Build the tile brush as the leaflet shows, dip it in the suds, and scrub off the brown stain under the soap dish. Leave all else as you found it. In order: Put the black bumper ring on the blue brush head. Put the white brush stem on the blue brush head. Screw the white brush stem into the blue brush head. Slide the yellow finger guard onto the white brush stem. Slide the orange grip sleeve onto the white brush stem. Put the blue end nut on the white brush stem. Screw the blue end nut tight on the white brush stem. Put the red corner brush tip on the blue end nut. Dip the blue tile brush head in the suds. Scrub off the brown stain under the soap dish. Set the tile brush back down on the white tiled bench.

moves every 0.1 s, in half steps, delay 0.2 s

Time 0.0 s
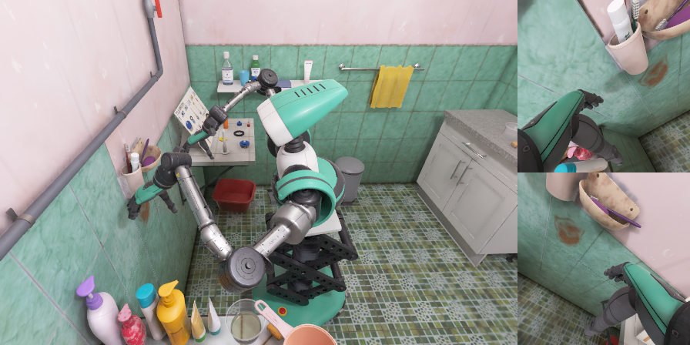C537 R433665495501600500400501496096t515488623i521606624m504606625r487607622l472604602e507603565 L417653400500600499600500503096t515512623i521394624m504394625r487393622l472396602e489645341

hold
E492502
E470506
E439512
E404518
E374524
E353529
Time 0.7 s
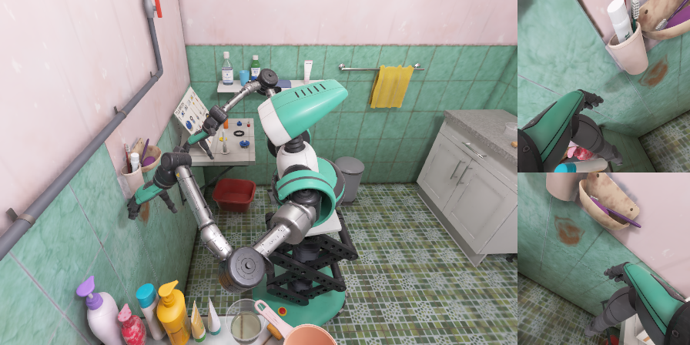C537 R433665495501600500400501496096t515488623i521606624m504606625r487607622l472604602e507603565 L417653400500600499600500503096t515512623i521394624m504394625r487393622l472396602e489645341

E342531
E343531
E356528
E380524
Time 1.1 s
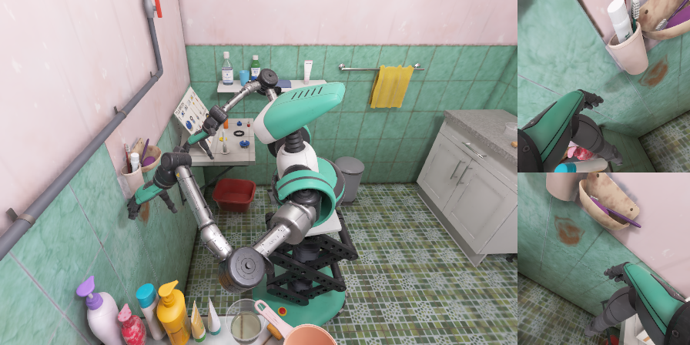C537 R433665495501600500400501496096t515488623i521606624m504606625r487607622l472604602e507603565 L417653400500600499600500503096t515512623i521394624m504394625r487393622l472396602e489645341

E413517
hold
hold
hold
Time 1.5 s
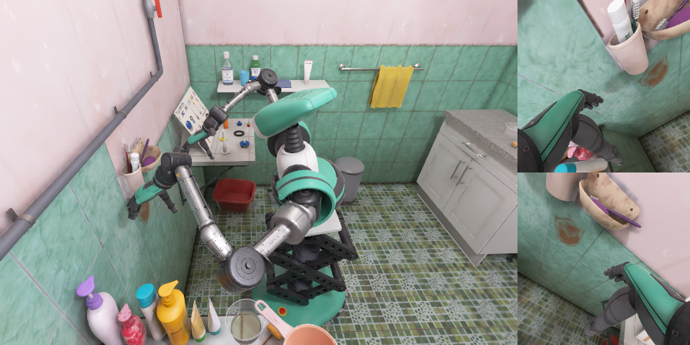C537 R433665495501600500400501496096t515488623i521606624m504606625r487607622l472604602e507603565 L417653400500600499600500503096t515512623i521394624m504394625r487393622l472396602e489645341

hold
hold
hold
hold
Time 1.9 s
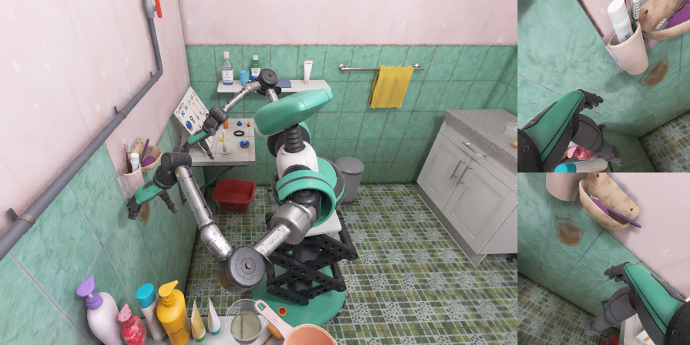C537 R433665495501600500400501496096t515488623i521606624m504606625r487607622l472604602e507603565 L417653400500600499600500503096t515512623i521394624m504394625r487393622l472396602e489645341

R500496500 L500496500
R502488501e506482496 L503486499e497500505
R503472499e512460490 L504472500e497494510
R504456500499500502500e515442488 L504456500499500502500e500482513
R504446500e515434488 L504448500e501472516
R503438499e515432488 L503440499e500464518
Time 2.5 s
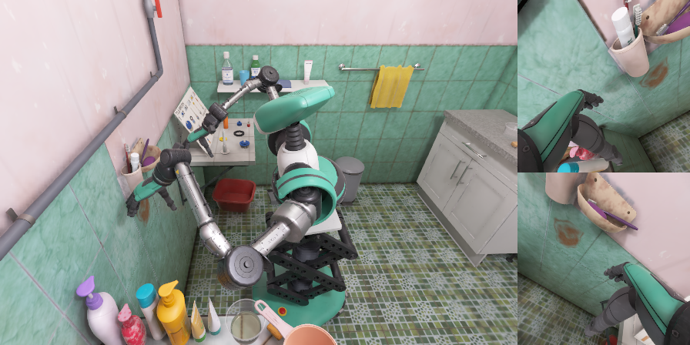C537 R433658495500600500400500496096t515488623i521606624m504606625r487607622l472604602e509597563 L418646400499600499600501503096t515512623i521394624m504394625r487393622l472396602e488644343

R501446498e511436488 L500448500e502464514
R500456500e508442488 L498456499e505464512
R497460501e507444490 L498460499e506464510
R500460500e505446491 L500460500e506464510
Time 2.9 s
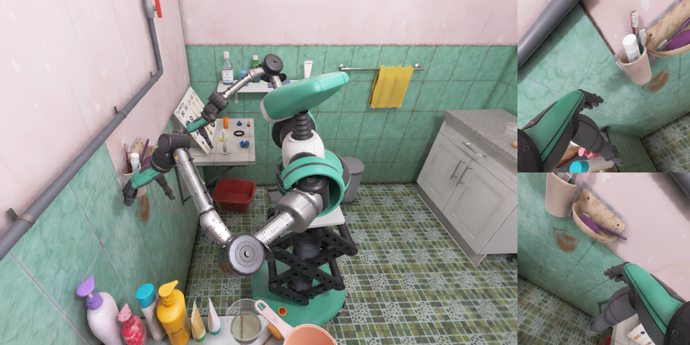C537 R433648495500600500400500496096t515488623i521606624m504606625r487607622l472604602e511584561 L418635400499600499600501503096t515512623i521394624m504394625r487393622l472396602e488636346

R500458500e505446491 L502458501e505464512
R500454500e505446491 L500456500e505464512
R500454500e505446491 L498456499e504464511
R500458500e505448491 L498460499e503466513
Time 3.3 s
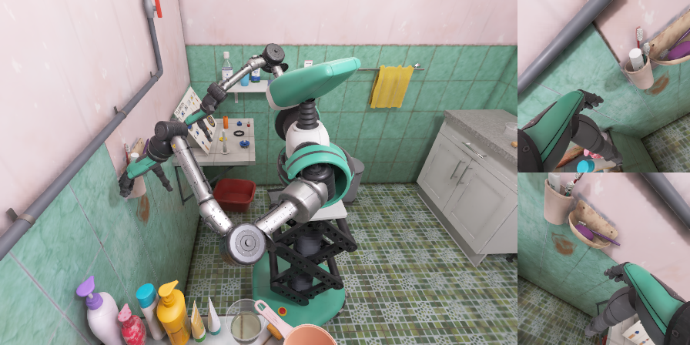C537 R433640495500600500400500496096t515488623i521606624m504606625r487607622l472604602e512573559 L418627400499600499600501503096t515512623i521394624m504394625r487393622l472396602e489629349

R498462499e502450492 L498462499501500498500e503470513
R498470499e497452492 L498470499e505474512
R498482499e496462494 L499482502e504486511
R500494500501500498500 Le500500509
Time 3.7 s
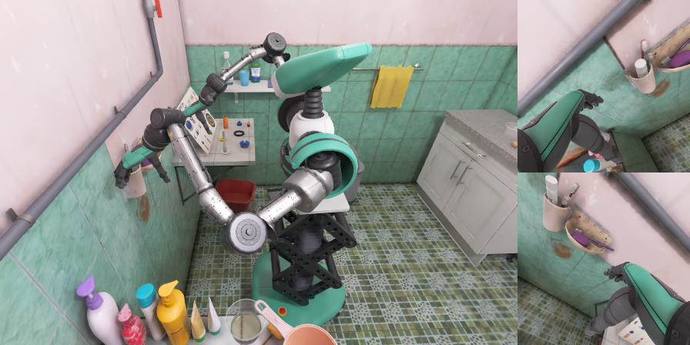C537 R433631495500600500400500496096t515488623i521606624m504606625r487607622l472604602e513562557 L418619400500600499600500503096t515512623i521394624m504394625r487393622l472396602e490622351

hold
L498500499
hold
hold
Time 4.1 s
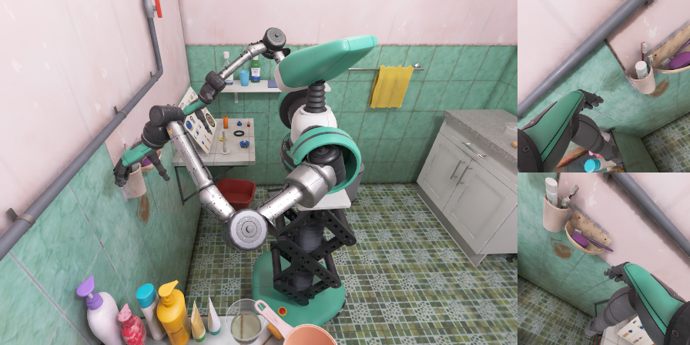C537 R433632495501600500400501496096t515488623i521606624m504606625r487607622l472604602e512560557 L417619400500600499600500503096t515512623i521394624m504394625r487393622l472396602e490622352

hold
B499498500
B497494500
B495489500
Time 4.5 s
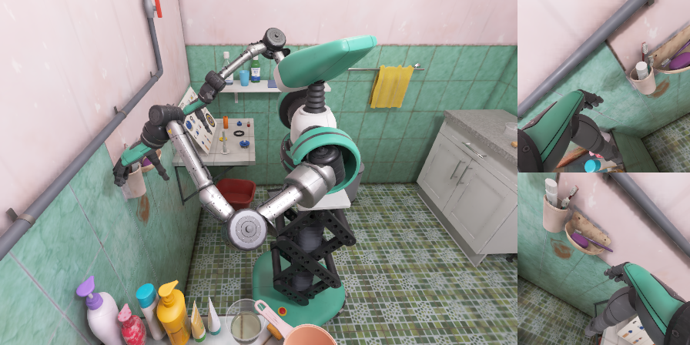C537 R433631495501600500400501496096t515488623i521606624m504606625r487607622l472604602e513560557 L417619400500600499600500503096t515512623i521394624m504394625r487393622l472396602e490622353

R502498505 B492485500
B489480500
B487475499
B485470499
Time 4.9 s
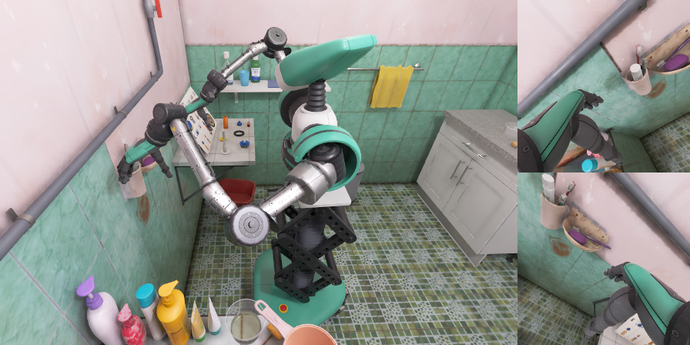C537 R436631502501600500400501496096t515488623i521606624m504606625r487607622l472604602e515560563 L421619407500600500600500503096t515512623i521394624m504394625r487393622l472396602e493622358

B483466499
B481462500
B480459500
B478456500
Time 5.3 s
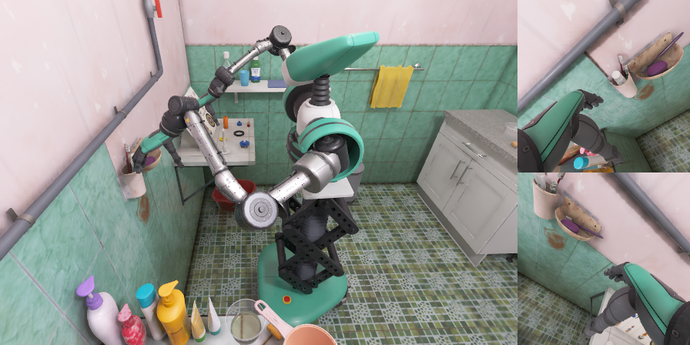C537 R442631515501600500400501496096t515488623i521606624m504606625r487607622l472604602e522560576 L426619420500600500600500503096t515512623i521394624m504394625r487393622l472396602e499622372

B476454499
B475452499
B475450499
B474449499
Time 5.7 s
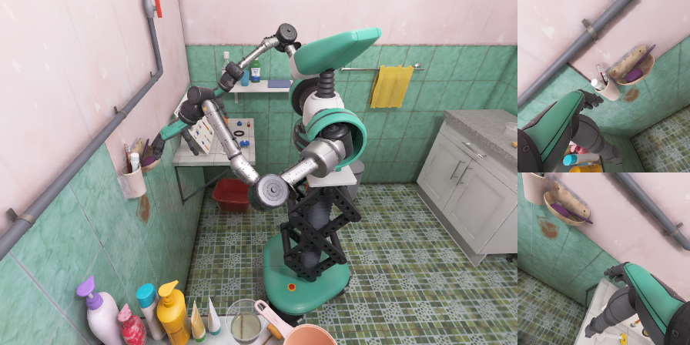C537 R451631534501600500400501497096t515488623i521606624m504606625r487607622l472604602e531560595 L435619439500600499600500503096t515512623i521394624m504394625r487393622l472396602e508622391

R499500502 B474448499
B474449500
B474449500
B474450499
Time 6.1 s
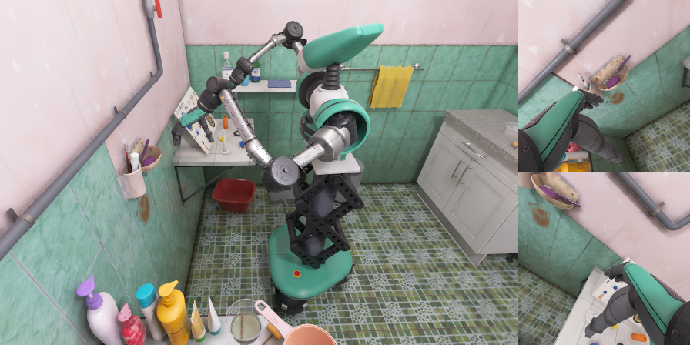C537 R460631556501600500400501497096t515488623i521606624m504606625r487607622l472604602e541560617 L445619460500600499600500503096t515512623i521394624m504394625r487393622l472396602e517622412

B476452499
B477454499
B478456499
B479459500
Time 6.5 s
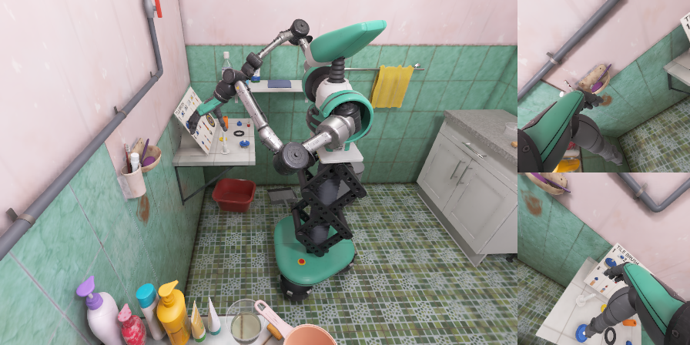C537 R470631576501600500400501497096t515488623i521606624m504606625r487607622l472604602e550560637 L454619481500600499600500502096t515512623i521394624m504394625r487393622l472396602e526622432

B481463500
B483467500
B485471499
B488475500
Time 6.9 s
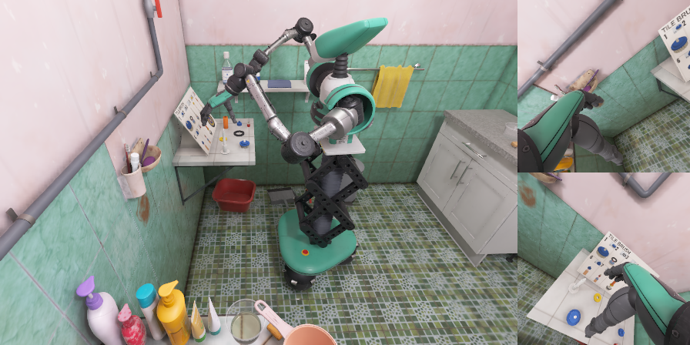C537 R478631593501600500400501497096t515488623i521606624m504606625r487607622l472604602e558560652 L462619498500600499600500502096t515512623i521394624m504394625r487393622l472396602e534622448

B490479500
B492485500
B494490499
hold
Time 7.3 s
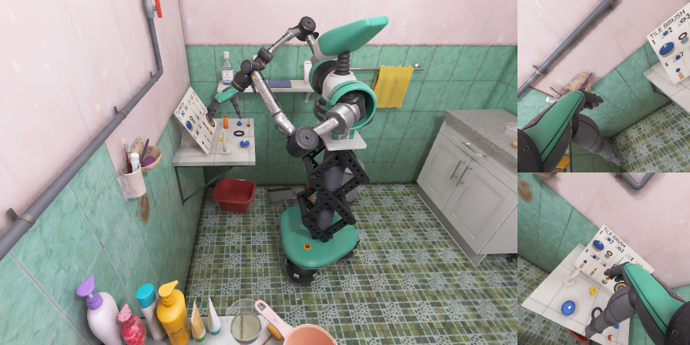C537 R481631601501600500400501497096t515488623i521606624m504606625r487607622l472604602e562560661 L465619506500600499600500502096t515512623i521394624m504394625r487393622l472396602e538622457

hold
hold
hold
hold
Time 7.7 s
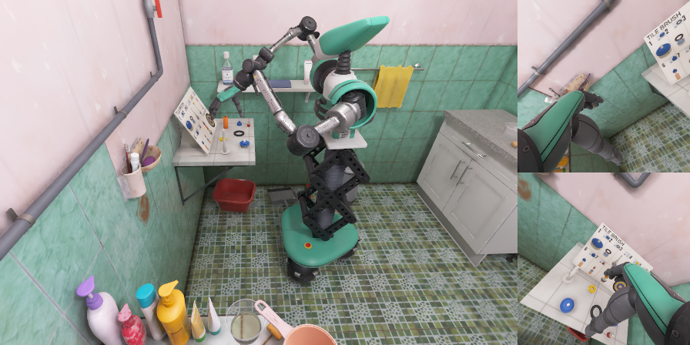C537 R482631601501600500400501497096t515488623i521606624m504606625r487607622l472604602e563560662 L466619506500600499600500502096t515512623i521394624m504394625r487393622l472396602e538622458

hold
E504501
E522503
E553507
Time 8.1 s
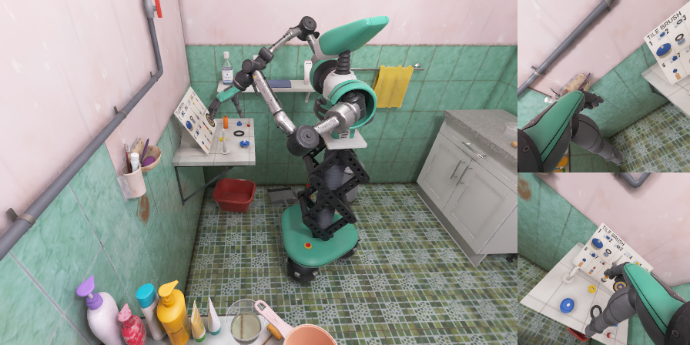C537 R482631602501600500400501497096t515488623i521606624m504606625r487607622l472604602e563560662 L466619507500600499600500502096t515512623i521394624m504394625r487393622l472396602e538622458

E589512
E619516
E636519
E636519
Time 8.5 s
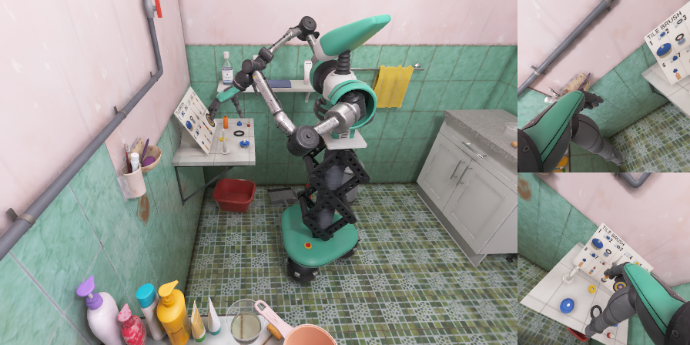C537 R482631602501600500400501497096t515488623i521606624m504606625r487607622l472604602e563560662 L466619507500600499600500502096t515512623i521394624m504394625r487393622l472396602e538622458

E620517
E589512
hold
hold
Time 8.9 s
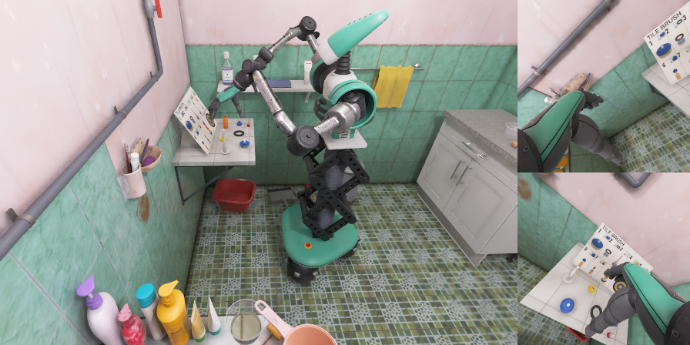C537 R482631602501600500400501497096t515488623i521606624m504606625r487607622l472604602e563560662 L466619507500600499600500502096t515512623i521394624m504394625r487393622l472396602e538622458

hold
hold
hold
hold
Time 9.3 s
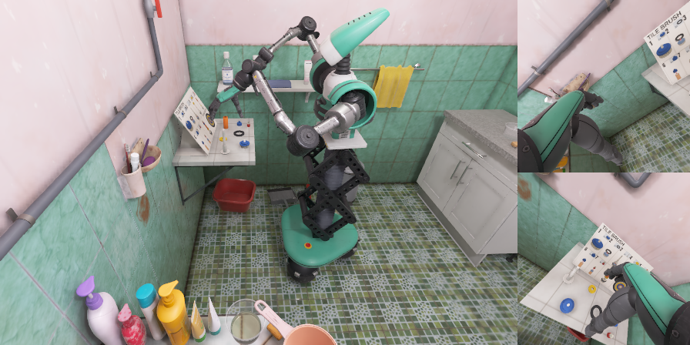C537 R482631602501600500400501497096t515488623i521606624m504606625r487607622l472604602e563560662 L466619507500600499600500502096t515512623i521394624m504394625r487393622l472396602e538622458

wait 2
Ri501500500r500495501
Rm501500500r500472499l501485506
Ri502500500m502500500r501440477l505454502
Rr502441452l507437478
Rr505466447l506453454
Rr503492468l504481457
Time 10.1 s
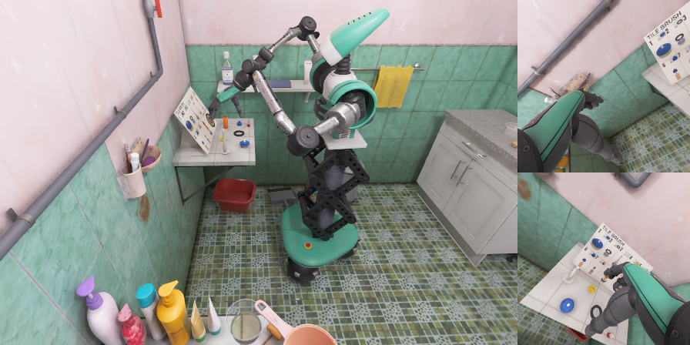C537 R482631602501600500400501497096t515488623i523605624m505606625r485559611l473572609e563560662 L466619507500600499600500502096t515512623i521394624m504394625r487393622l472396602e538622458

Rr500500492l500500479
Rr500500498l500501493
Rr499500498
R498496511500502502500l501500498
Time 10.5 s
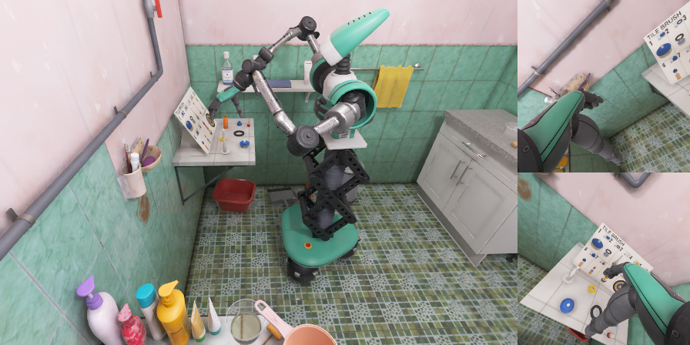C537 R482631602501600500400501497096t515488623i523606624m506606625r491540569l478539562e563560662 L466619507500600499600500502096t515512623i521394624m504394625r487393622l472396602e538622458

R493490530501506504500
R486480555501510506500
R481474580502516508500
R480472603503520512500e539534545
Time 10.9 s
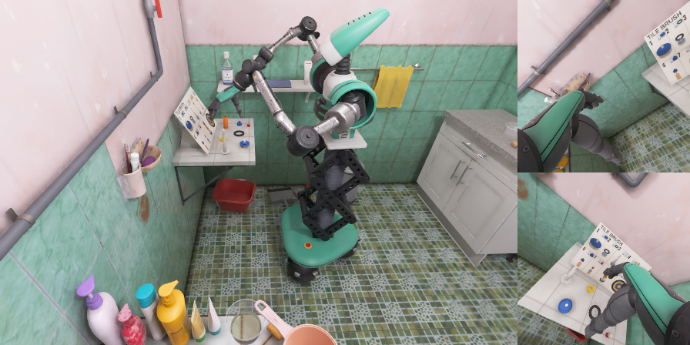C537 R481630605499600500400499500096t515488623i523606624m506606625r490540567l479539560e565561665 L466619506500600499600500502096t515512623i521394624m504394625r487393622l472396602e538622458

R484474620503524512500e545546553
R489480634503526512500e550558556
R497490640500528510500e549570554
R505506638499530506500e545586553
